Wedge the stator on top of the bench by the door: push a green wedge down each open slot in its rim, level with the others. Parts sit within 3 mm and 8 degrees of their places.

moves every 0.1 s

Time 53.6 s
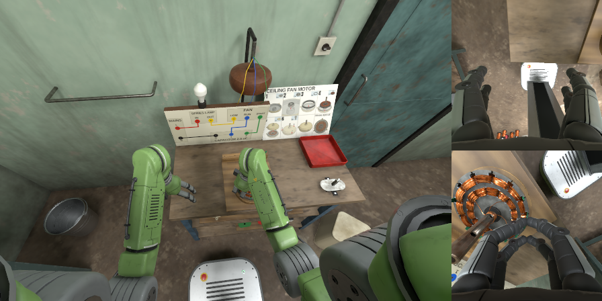C553 R517682334493600505446500416000t518493647i518507647m482506647r482493647e545634259 L451662316500600500599500511126t518574647i518426647m482426647r482574647e450621243

R499504497t500508496i500488494m500487494r500513494
Rt500504499i500494498m500493498r500507498
Rt500501499i500497499m500495498r500506498
Rt500504497i500494497m500491495r500510495
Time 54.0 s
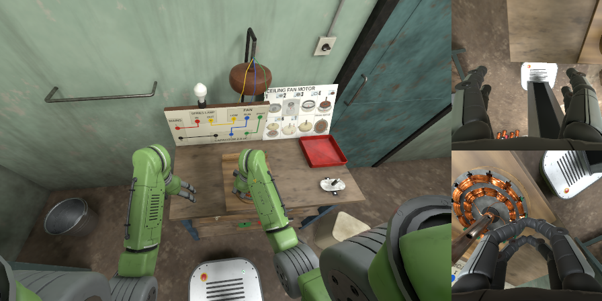C553 R517683333493600505447500416000t518495646i518503646m482506647r482494647e546635259 L451662316500600500599500511126t518574647i518426647m482426647r482574647e450622243

Rt500505498m500490495r500510495
R500502499i500493497
R500505498r500510496
R500509497
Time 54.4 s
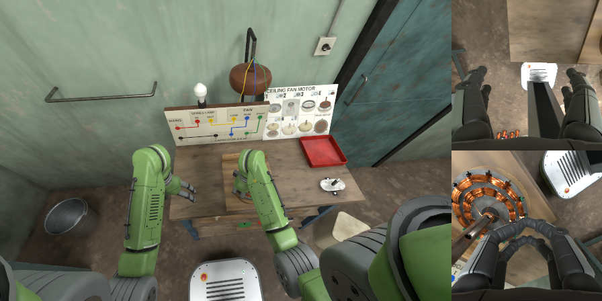C553 R517684333493600505446501416000t518496646i518503645m482506647r482494647e546635259 L451662316500600500599500511126t518574647i518426647m482426647r482574647e450622243

R501511497
R501512497
R501510498
hold
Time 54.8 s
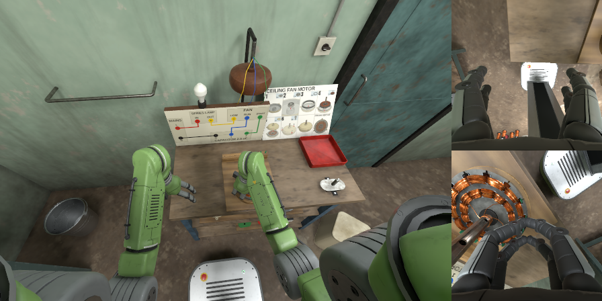C553 R517686333494600505447501416000t518495646i518503645m482506647r482494647e546636259 L451662317500600500599500511126t518574647i518426647m482426647r482574647e450622243

hold
hold
R501508498
R501512498
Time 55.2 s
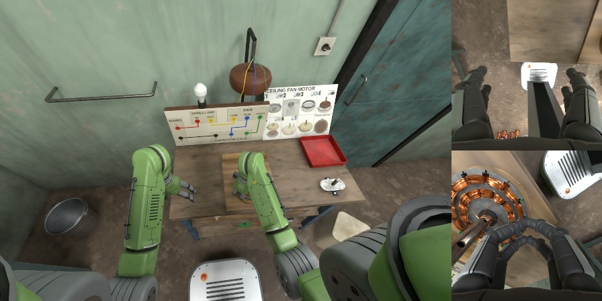C553 R517686333494600505447501415000t518495646i518503645m482506647r482494647e546636258 L451662317500600500599500511126t518574647i518426647m482426647r482574647e450622243

R501514497
R501515497
hold
R501512496
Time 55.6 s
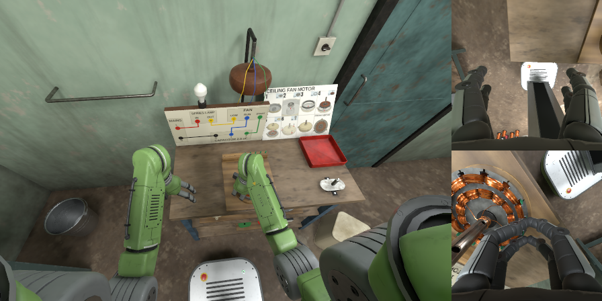C553 R517688334494600506447502415000t518499644i518506647m482507647r482496646e546637259 L451662317500600500599500511126t518574647i518426647m482426647r482574647e450622244

hold
hold
R501505498t501500501i500493497m500490496r500507497
R500498500t501495502i500499499m500497498r500500499
R497491501499499500500t501489502i500505499m500505499r500493500
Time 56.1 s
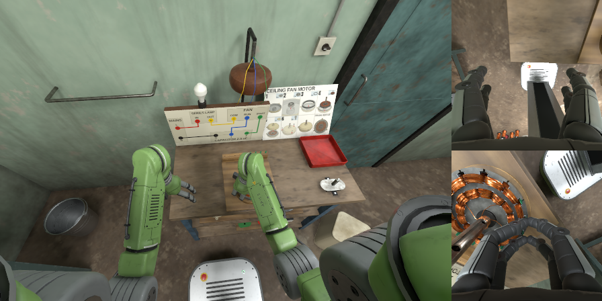C553 R517687333494600504447500415000t518496645i518508647m482506647r482494647e546636258 L451662316500600500599500511126t518574647i518426647m482426647r482574647e450621243

R494486502500498500500t500488502i500507500m500508500r500491500
R487486504500496500500i500507500
R482490508499494499500
R483494517499492499500m500502500
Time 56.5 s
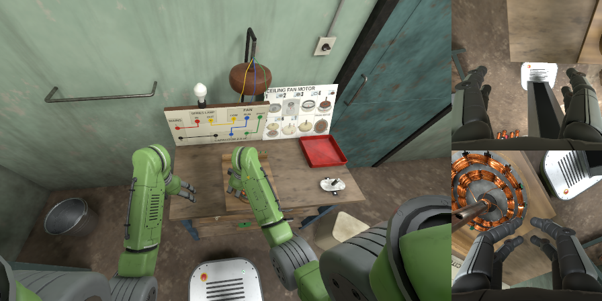C553 R511683336495600503453500412013t518486647i518514647m482514647r482486647e543635263 L451662316500600500599500511126t518574647i518426647m482426647r482574647e450621243

R488497527500491499500
R492499537500489499500
R494500544500487499500
R498500548500487499500
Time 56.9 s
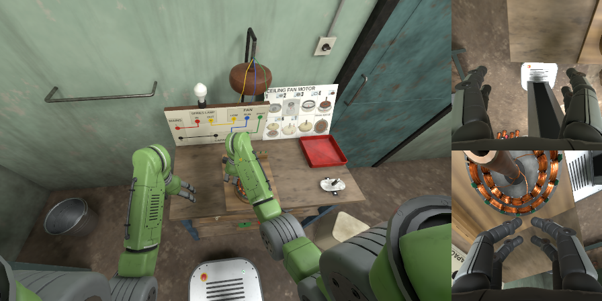C553 R508683352496600501468500405013t518485647i518515647m482514647r482485647e538631277 L451662316500600500599500511126t518574647i518426647m482426647r482574647e450621243

R502499548500487500500
R507499547501486500500
R512499547501486499500
R517499545501486499500
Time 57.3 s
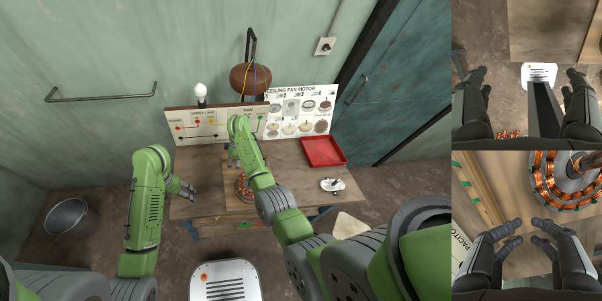C554 R511683372497600500487499401013t518485647i518515647m482514647r482485647e535624295 L451662316500600500599500511126t518574647i518426647m482426647r482574647e450621242

R521499543501486499500
R524501539501487499500
R523504534501489499500
R517509523501491499500
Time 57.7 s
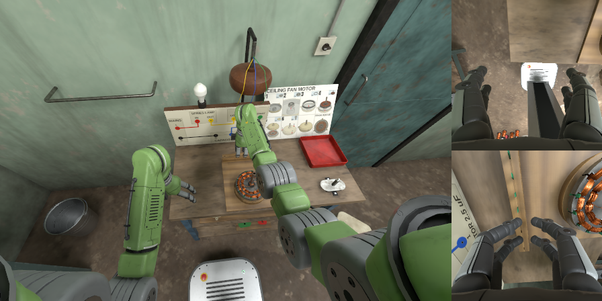C554 R520684387498600499504499400013t518485647i518515647m482514647r482485647e536615311 L451662316500600500599500511126t518574647i518426647m482426647r482574647e450621242

R511513513502493499500
R506515505502496499500
R502512501501498499500
R501508498
